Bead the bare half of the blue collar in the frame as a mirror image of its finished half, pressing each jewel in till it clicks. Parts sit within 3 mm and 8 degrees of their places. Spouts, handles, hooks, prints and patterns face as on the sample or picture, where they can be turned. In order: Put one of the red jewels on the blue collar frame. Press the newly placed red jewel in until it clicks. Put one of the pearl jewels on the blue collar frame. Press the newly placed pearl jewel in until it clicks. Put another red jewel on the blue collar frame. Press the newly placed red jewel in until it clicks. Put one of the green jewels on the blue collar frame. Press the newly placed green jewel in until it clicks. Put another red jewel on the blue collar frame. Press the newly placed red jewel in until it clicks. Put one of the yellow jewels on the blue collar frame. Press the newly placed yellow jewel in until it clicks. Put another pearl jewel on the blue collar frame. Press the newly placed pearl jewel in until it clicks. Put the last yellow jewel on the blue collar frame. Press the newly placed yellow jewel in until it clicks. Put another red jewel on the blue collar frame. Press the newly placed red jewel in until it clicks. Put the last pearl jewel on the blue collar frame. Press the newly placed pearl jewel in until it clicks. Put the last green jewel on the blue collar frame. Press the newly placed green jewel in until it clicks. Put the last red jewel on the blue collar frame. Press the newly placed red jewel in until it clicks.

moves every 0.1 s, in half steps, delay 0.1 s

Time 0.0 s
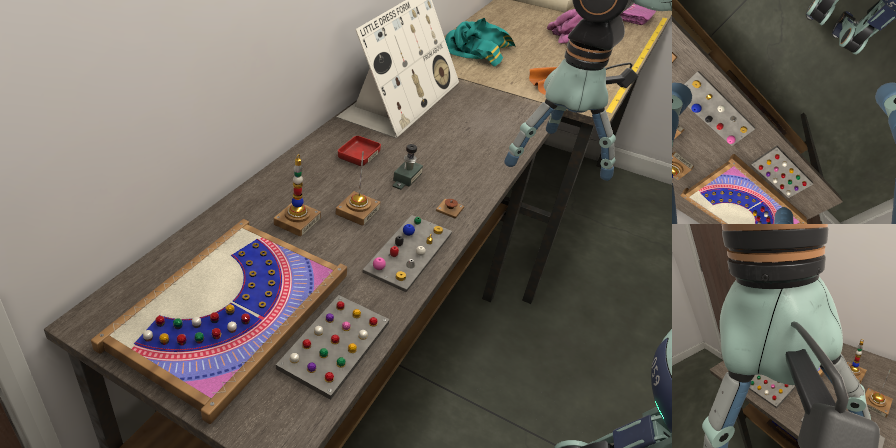C539 R590626458499600501482501402142t500418647i571541647m429541647e657539407

hold
B503501500
B511505500
B521510500
B532515500
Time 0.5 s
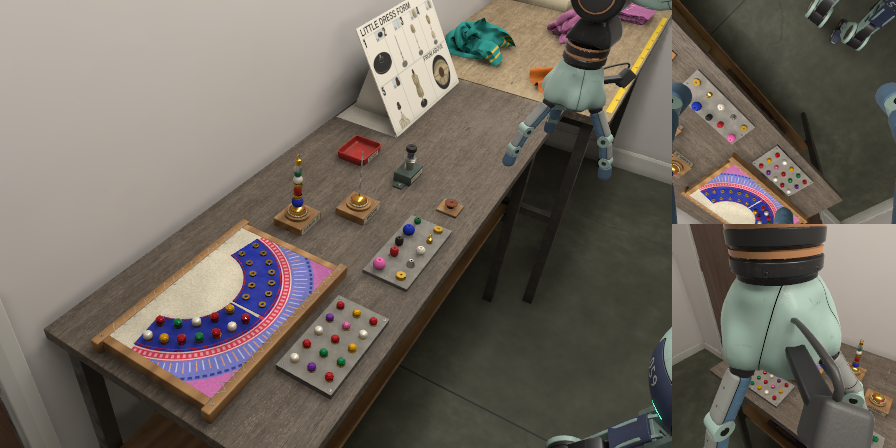C539 R588626458499600501482500402142t500418647i571541647m429541647e655539407

B542518500
B550522500
B554524500
B558527500
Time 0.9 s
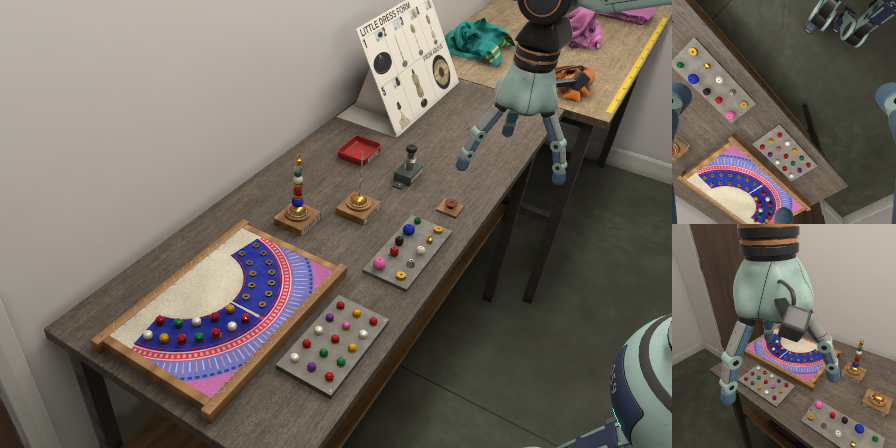C539 R567626453499600501482500402142t500418647i571541647m429541647e637539402

B560527501
B560527501
B557526500
B552524500
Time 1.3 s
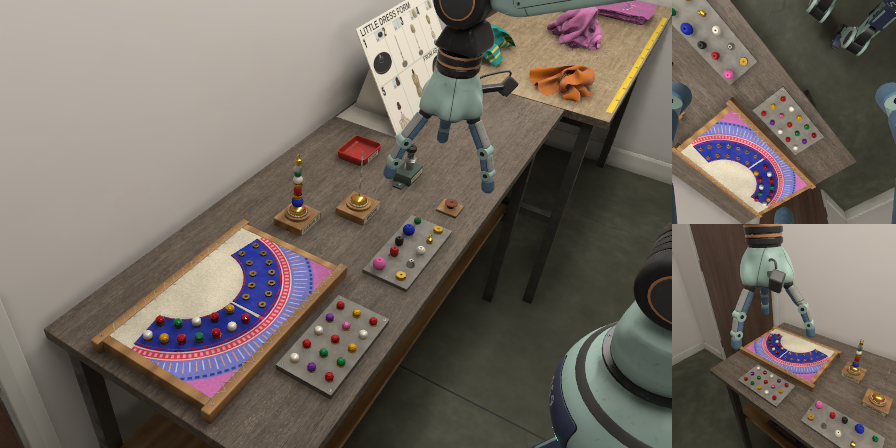C539 R539626446499600501482501402142t500418647i571541647m429541647e609539396

B546521500
B539517500
B530513500
B520509500
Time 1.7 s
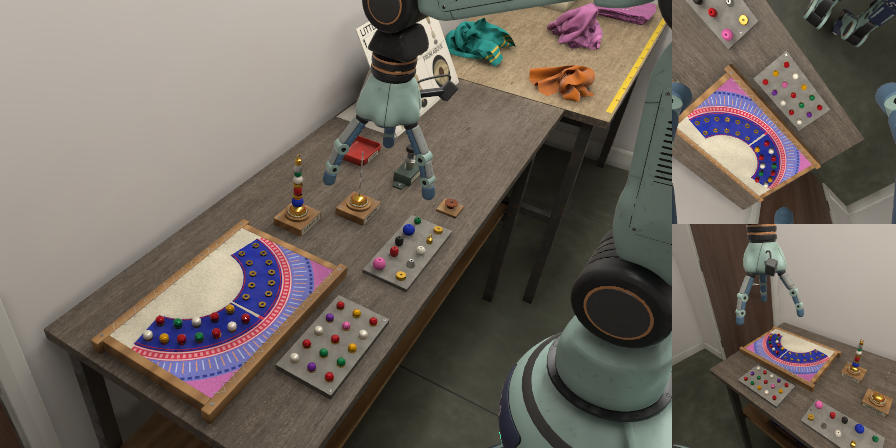C539 R518626440499600501482501402142t500418647i571541647m429541647e587539390

B508504500
hold
hold
hold
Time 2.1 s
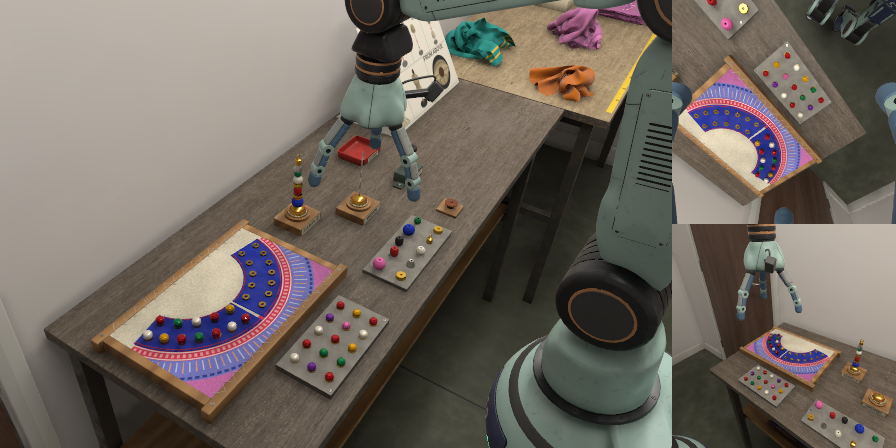C539 R515626439499600501482501402142t500418647i571541647m429541647e582539389

hold
hold
hold
hold
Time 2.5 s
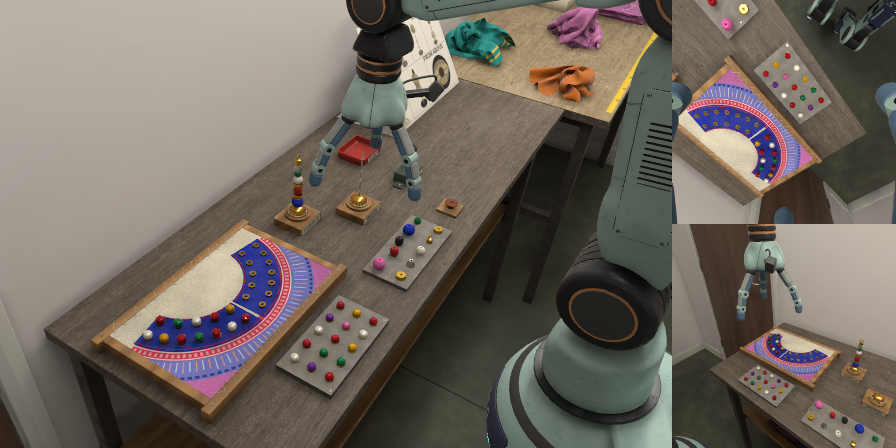C539 R515626439499600501482501402142t500418647i571541647m429541647e582539389

R502510500500502500500t500509500i492495500m508495500
R502522500t500512500i490494500m510494500
R506540501500504500500t500511500i490495500m510495500
R508554503500506500500t500508499i491495499m509495499
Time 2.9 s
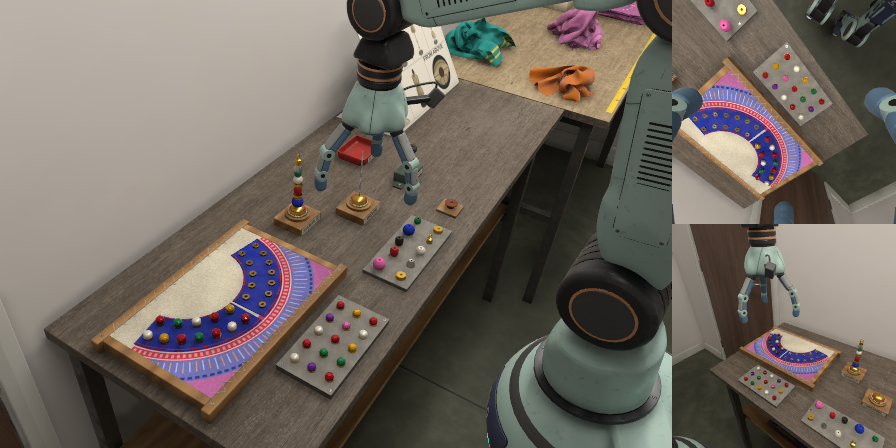C539 R516629439499600501481501402128t500428647i562536647m438536647e581539389

R510566501500508500500t500506500i491495500m509495500
R508570501500510500500t500505500i491494500m509494500
R508570501500510500500t500506500i490494500m510494500
R510568503500510500500t500507500i490494500m510494500
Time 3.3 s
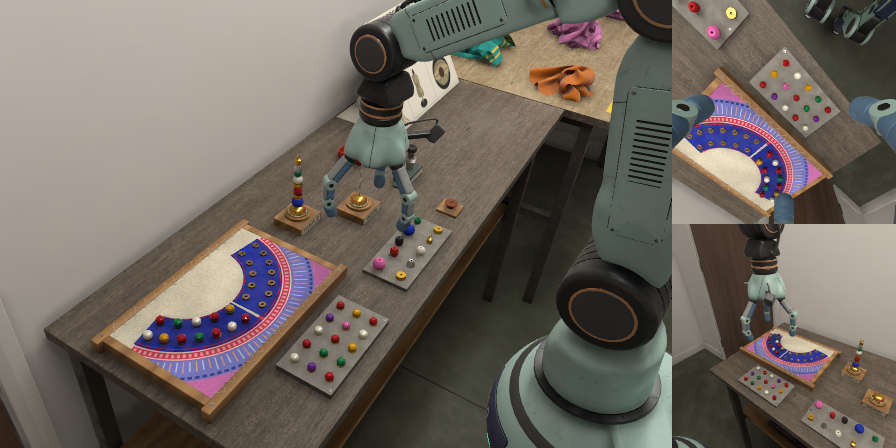C539 R517644440499600500474500403108t500435647i552530647m448530647e578540392

R510568503500512500500t500508500i490495500m510495500
R508570501500512500500t500508500i490494500m510494500
R508570501500512500500t500508500i490494500m510494500
R508570501500512500500t500508500i490494500m510494500
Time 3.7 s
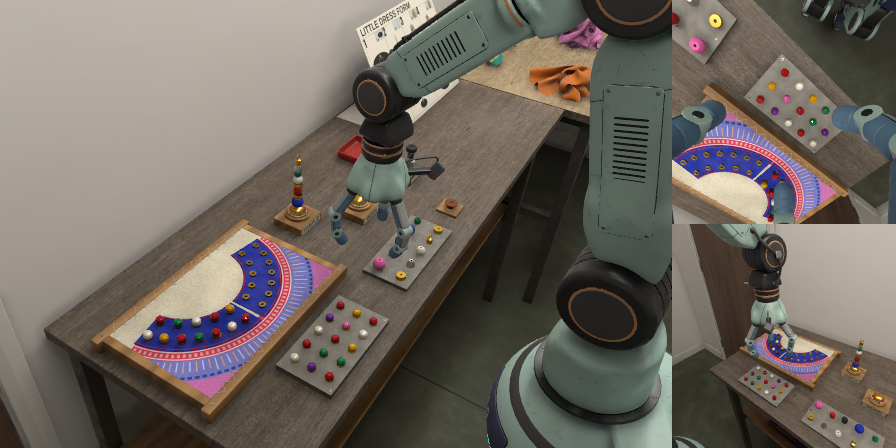C539 R519659440500600500466500406084t500445647i541523647m459523647e572541396

R508568501500512500500t500509500i489494500m511494500
R508568501502512500500t500511500i489494500m511494500
R508570501502512500500t500512500i489494500m511494500
R508570501500512500500t500512500i489494500m511494500
